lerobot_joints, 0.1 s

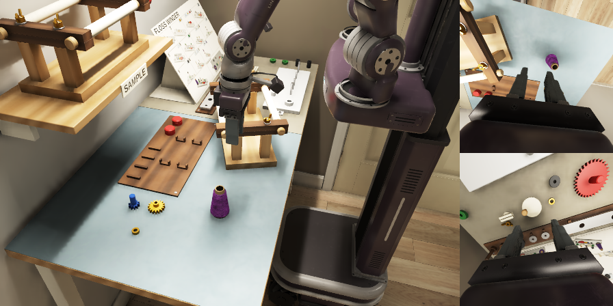R joints 16 29 37 82 0 32 -5, 453 -298 104, -1 0 -100, 18 98 0, 59. L joints 30 15 16 119 0 30 -30, 338 349 199, 0 0 -100, 0 100 0, 36. Torso joints 734. Base. Camera 177 1026 700, 19 -76 -63, -97 -26 1
{"right_j1.pos": 15.6, "right_j2.pos": 29.4, "right_j3.pos": 37.0, "right_j4.pos": 82.2, "right_j5.pos": 0.2, "right_j6.pos": 31.8, "right_j7.pos": -5.2, "right_grip.pos": 63, "left_j1.pos": 29.9, "left_j2.pos": 15.5, "left_j3.pos": 16.1, "left_j4.pos": 118.6, "left_j5.pos": -0.3, "left_j6.pos": 29.9, "left_j7.pos": -29.7, "left_grip.pos": 38, "t1.pos": 733.6, "forward.pos": 0.0, "left.pos": 0.0, "turn_left.pos": 0.0}

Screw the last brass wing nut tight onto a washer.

{"right_j1.pos": 21.9, "right_j2.pos": 35.6, "right_j3.pos": 36.0, "right_j4.pos": 77.0, "right_j5.pos": -0.3, "right_j6.pos": 31.2, "right_j7.pos": -2.8, "right_grip.pos": 63, "left_j1.pos": 29.9, "left_j2.pos": 15.4, "left_j3.pos": 16.1, "left_j4.pos": 118.6, "left_j5.pos": -0.4, "left_j6.pos": 29.9, "left_j7.pos": -29.6, "left_grip.pos": 38, "t1.pos": 733.6, "forward.pos": 0.0, "left.pos": -0.1, "turn_left.pos": 0.0}
